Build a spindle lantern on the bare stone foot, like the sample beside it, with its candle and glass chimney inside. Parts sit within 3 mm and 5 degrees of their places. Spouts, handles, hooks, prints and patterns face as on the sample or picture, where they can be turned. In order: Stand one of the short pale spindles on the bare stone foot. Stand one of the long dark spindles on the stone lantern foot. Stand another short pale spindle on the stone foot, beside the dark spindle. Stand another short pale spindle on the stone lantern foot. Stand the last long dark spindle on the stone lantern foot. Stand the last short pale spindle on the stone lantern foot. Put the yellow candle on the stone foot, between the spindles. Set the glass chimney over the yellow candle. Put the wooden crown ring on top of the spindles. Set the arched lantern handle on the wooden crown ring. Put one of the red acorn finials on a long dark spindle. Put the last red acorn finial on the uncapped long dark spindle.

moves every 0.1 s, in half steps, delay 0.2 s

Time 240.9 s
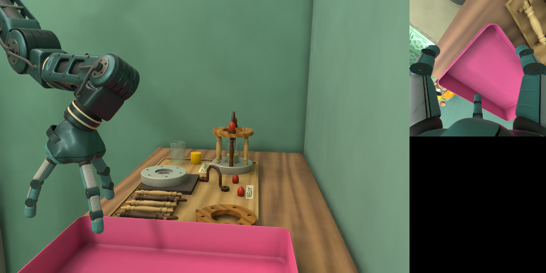C512 R442567404500600500599500512148t500416653i573542653m427542653e408498447

hold
R500500500500502500500t500506500i495497500m505497500
R500500500500504500500t500512500i490494500m510494500
R500500500500504500500i490494500m510494500
Rt500509500i491495500m509495500
R500500500t500506500i491495500m509495500
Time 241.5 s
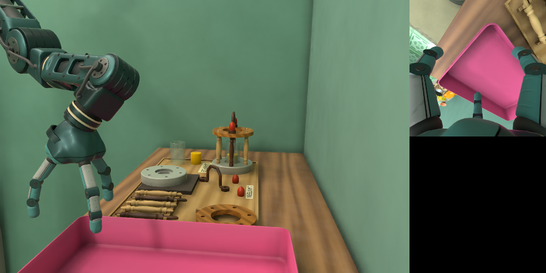C512 R442567404500600500600500510131t500426653i564537653m436537653e409498446

Rt500505500i491495500m509495500
Rt500505500i491495500m509495500
Rt500507500i491495500m509495500 B500500495
Rt500508500i490495500m510495500 B500500483
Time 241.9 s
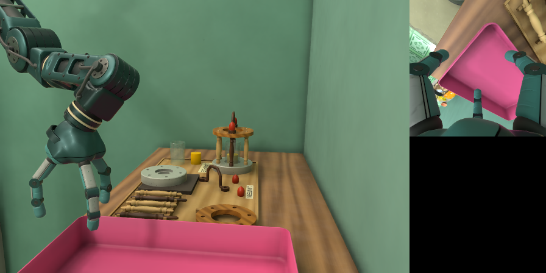C512 R442567404500600500600500510111t500433653i554531653m446531653e409498446

Rt500508500i490494500m510494500 B501500467
R499500498t500508500i490494500m510494500 B501500452
Rt500508500i490494500m510494500 B501500441
R499500498500502500500t500508500i490494500m510494500 B501500434
